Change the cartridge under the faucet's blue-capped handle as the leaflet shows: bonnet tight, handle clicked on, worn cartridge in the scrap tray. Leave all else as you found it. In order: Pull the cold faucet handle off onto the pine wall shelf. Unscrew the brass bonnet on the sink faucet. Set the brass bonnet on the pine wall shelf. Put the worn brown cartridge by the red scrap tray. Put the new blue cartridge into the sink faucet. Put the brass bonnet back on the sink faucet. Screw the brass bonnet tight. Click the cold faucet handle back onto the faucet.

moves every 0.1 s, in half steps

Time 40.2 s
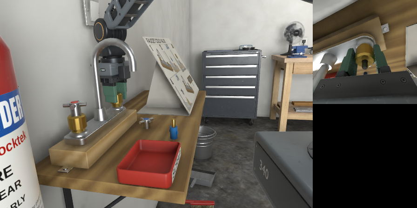C515 R465539413500600500535500594037e519454358

R500500500502394499500
R500500500502394499500
R500500500502396499500
R502500499502400499510
R502500499502428499500
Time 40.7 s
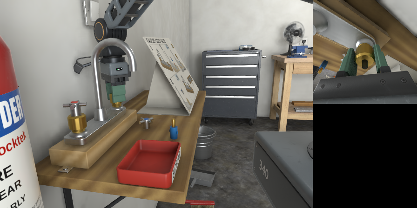C515 R465539414500600500443500582037e519454358

R502500499502464499500
R502500499502506499500
R500500500500540500500
R498500501500572500500
R500500500501594502500
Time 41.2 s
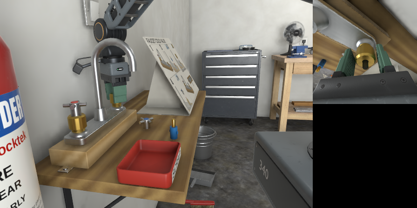C515 R465539413500600500454500589047e519455358

R499500498501604502500
R500498500498606501500
R498500501498606501500
R500500500500606500500
R502500499500606500500
